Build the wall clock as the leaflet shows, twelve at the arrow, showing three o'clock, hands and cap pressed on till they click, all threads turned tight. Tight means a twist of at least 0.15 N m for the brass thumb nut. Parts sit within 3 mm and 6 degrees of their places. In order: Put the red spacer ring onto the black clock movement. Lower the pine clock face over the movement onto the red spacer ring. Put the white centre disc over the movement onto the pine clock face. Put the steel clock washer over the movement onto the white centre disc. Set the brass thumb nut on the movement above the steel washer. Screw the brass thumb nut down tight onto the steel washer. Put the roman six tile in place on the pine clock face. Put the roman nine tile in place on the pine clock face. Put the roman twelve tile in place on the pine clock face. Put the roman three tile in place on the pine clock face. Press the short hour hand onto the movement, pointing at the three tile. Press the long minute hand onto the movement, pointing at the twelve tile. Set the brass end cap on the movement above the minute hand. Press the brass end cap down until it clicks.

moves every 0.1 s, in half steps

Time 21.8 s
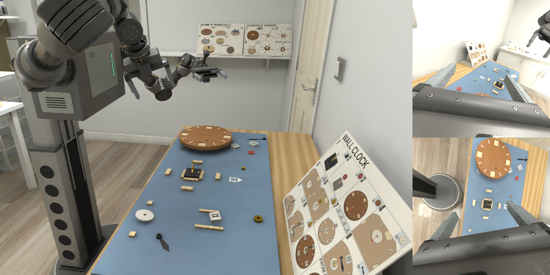C524 R461555477522590537594469517110e443498390 L512562565534507406406504467110e441594642

hold
R501500499500502500500
R508506494502512504500
R522514485505530510500e497506494
R536524473508550515500e491504492
R551534457509570519500e487504488
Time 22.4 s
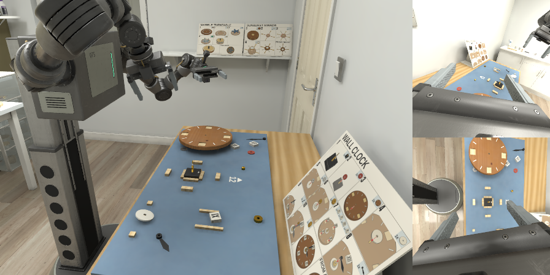C524 R465557474524590536597475499110e443499389 L512562565534507406406504467110e441594642

R559546443509586522500e488508483
R568556424511600524500e485510484
R570566407511610524500e484512479
R565572389509616519500e481512477
R556576375508618515500e481512479
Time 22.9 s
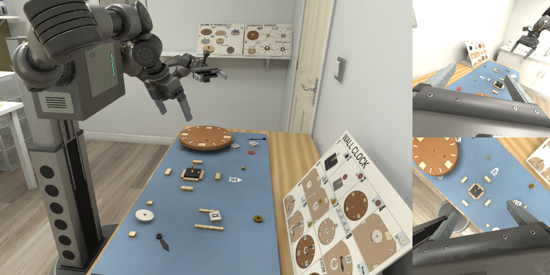C524 R480569458529593523572494431110e439502384 L512562565534507406406504467110e441594642

R545576367506616511500e481512482
R531570367502608507500e482512481
R518562375500596503500e482514481
R509552394497578500500e487510485
R503538418499558499500e490506490
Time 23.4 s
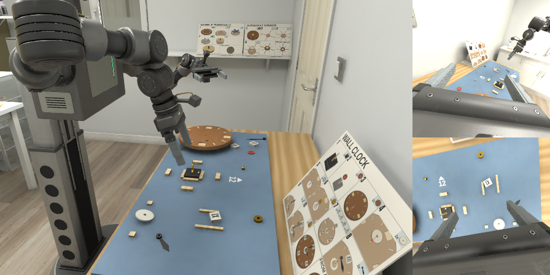C524 R488587427532595498490501400110e434505379 L512562565534507406406504467110e441594642

R499524445499538499500e493504493
R498510473499518499500e496502496
Re500496503
R500500500
hold
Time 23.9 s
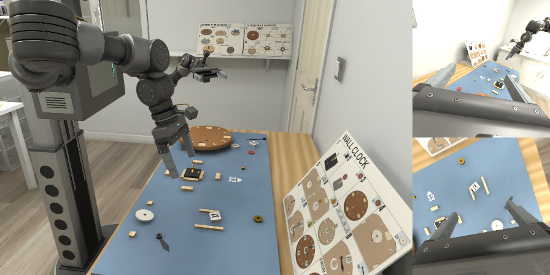C524 R488591417531595490468500405110e433505378 L512562565534507406406504467110e441595642

hold
R500512500 L510510490506496505460
R500526500 L519522479512490511460
R500548500 L533538468519484518460
R501564499 L541548462523480522460
